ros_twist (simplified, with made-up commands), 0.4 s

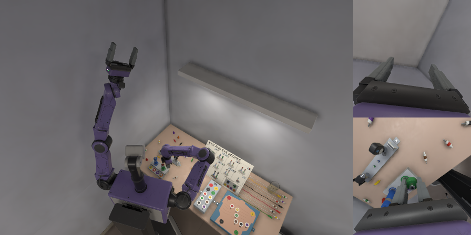R 408 -39 133, 0 -1 -100, -83 -56 0, 26. L 341 89 1160, 36 -32 87, 69 -54 -48, 94. Base. Camera -369 -332 1577, 66 18 -73, 26 -97 -1

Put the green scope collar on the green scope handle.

right_twist: {linear: {x: 0.016, y: 0.083, z: 0.016}, angular: {x: 0.01, y: 0.00, z: 0.53}}
right_gripper: {position: 0.001}
left_twist: {linear: {x: 0.000, y: 0.000, z: 0.000}, angular: {x: 0.00, y: 0.00, z: 0.00}}
left_gripper: {position: 0.094}
cmd_vel: {linear: {x: 0.000, y: 0.000}, angular: {z: 0.000}}
